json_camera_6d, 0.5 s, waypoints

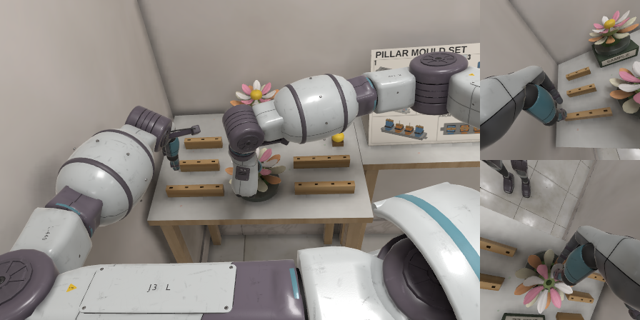R 34 48 1083, 13 0 99, -20 98 3, 6, tips 22 39 153, 24 76 155, 9 55 89. L -182 0 1076, 11 68 72, 25 68 -69, 5, tips 21 -40 153, 24 -76 155, 8 -55 93. Base. Camera 928, -11 -68 -72
{"right": {"position": [0.034, 0.048, 1.083], "rotation": [0.971, 0.201, -0.129, -0.199, 0.980, 0.026], "gripper": 0.006, "thumb": [0.022, 0.039, 0.153], "index": [0.024, 0.076, 0.155], "middle": [0.009, 0.055, 0.089]}, "left": {"position": [-0.182, 0.000, 1.076], "rotation": [0.962, -0.258, 0.094, 0.251, 0.684, -0.685], "gripper": 0.005, "thumb": [0.021, -0.040, 0.153], "index": [0.024, -0.076, 0.155], "middle": [0.008, -0.055, 0.093]}, "base": [0.000, 0.000, 0.000]}

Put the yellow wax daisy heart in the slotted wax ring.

{"right": {"position": [0.044, 0.035, 1.057], "rotation": [0.942, 0.271, -0.197, -0.275, 0.962, 0.010], "gripper": 0.011, "thumb": [0.022, 0.035, 0.153], "index": [0.024, 0.081, 0.155], "middle": [0.009, 0.055, 0.093]}, "left": {"position": [-0.182, -0.001, 1.076], "rotation": [0.962, -0.258, 0.094, 0.250, 0.684, -0.685], "gripper": 0.005, "thumb": [0.021, -0.040, 0.153], "index": [0.024, -0.075, 0.155], "middle": [0.008, -0.054, 0.093]}, "base": [0.000, 0.000, 0.000]}
